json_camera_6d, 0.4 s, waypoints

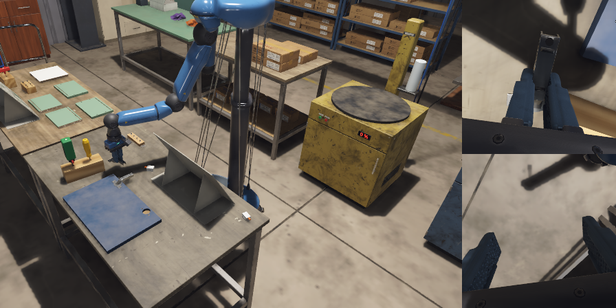R -247 -592 2590, -4 81 59, 0 59 -81, 94. L -579 24 1790, -5 81 59, -64 42 -64, 16. Base. Camera 1166, 4 -81 -59
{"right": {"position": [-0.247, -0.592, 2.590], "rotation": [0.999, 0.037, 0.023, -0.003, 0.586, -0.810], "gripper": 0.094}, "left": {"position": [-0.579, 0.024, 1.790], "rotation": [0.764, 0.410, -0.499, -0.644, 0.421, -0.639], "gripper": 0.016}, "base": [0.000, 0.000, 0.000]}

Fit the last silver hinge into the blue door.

{"right": {"position": [-0.247, -0.592, 2.591], "rotation": [0.999, 0.036, 0.023, -0.003, 0.586, -0.810], "gripper": 0.094}, "left": {"position": [-0.549, 0.075, 1.689], "rotation": [0.981, 0.146, -0.126, -0.187, 0.566, -0.802], "gripper": 0.000}, "base": [0.000, 0.000, 0.000]}
